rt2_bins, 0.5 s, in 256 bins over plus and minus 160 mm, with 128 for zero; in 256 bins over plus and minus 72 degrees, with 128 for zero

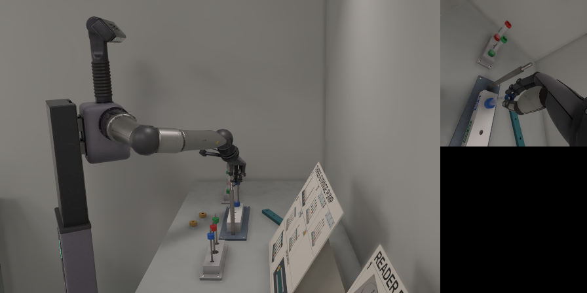R 439 -300 131, -1 -1 -100, 82 57 -2, 10, tips 12 28 105, 20 50 106, 5 51 106, -9 34 51. Base. Camera -222 -1709 604, 39 90 -21, 91 -40 -4

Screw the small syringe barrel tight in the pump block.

0 128 128 128 128 128 39 255 129 127 128 128 128 128 128 128 128 128 128 126 128 128 128
